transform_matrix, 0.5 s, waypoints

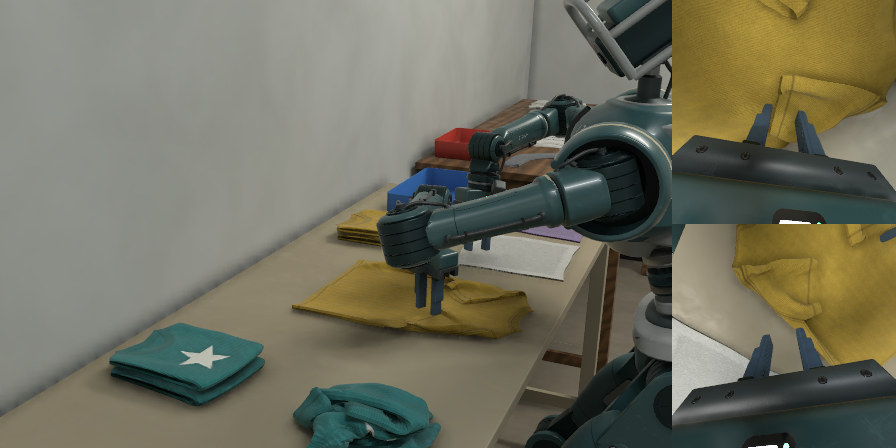R 352 -150 94, -1 17 -99, 63 77 12, 34. L 380 74 34, -1 0 -100, -87 49 1, 33. Base. Camera -110 1513 676, 41 -86 -30, -90 -43 0
right matrix: -0.776 0.631 -0.007 0.352 0.622 0.766 0.166 -0.150 0.110 0.124 -0.986 0.094; gripper: 0.034
left matrix: -0.493 -0.870 -0.005 0.380 -0.870 0.493 0.003 0.074 0.000 0.006 -1.000 0.034; gripper: 0.033
base: 0.000 0.000 0.000

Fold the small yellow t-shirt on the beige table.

right matrix: -0.715 0.700 -0.005 0.354 0.688 0.704 0.176 -0.155 0.127 0.122 -0.984 0.092
left matrix: -0.493 -0.870 -0.004 0.379 -0.870 0.493 0.001 0.073 0.001 0.004 -1.000 0.021
